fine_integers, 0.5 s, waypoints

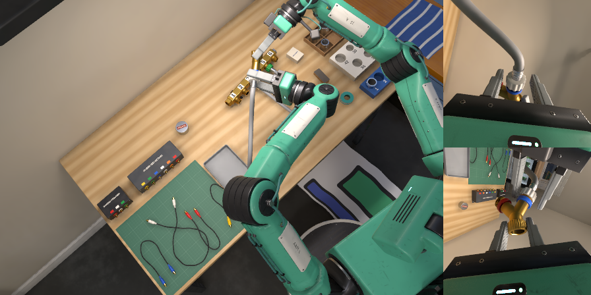R 687 -3 1363, -7 88 -47, -48 38 79, 33. L 638 47 1348, 87 47 -10, 5 12 99, 50. Camera 150 370 2332, 35 -12 -93, -57 -82 -11
68738,-331,136316,-6841,24476,14955,3324,63756,4739,134757,9063,16788,14408,4997

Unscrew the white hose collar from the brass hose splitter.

68774,-293,136370,-6806,24459,15018,0,63682,4673,134553,8787,15556,15535,2597
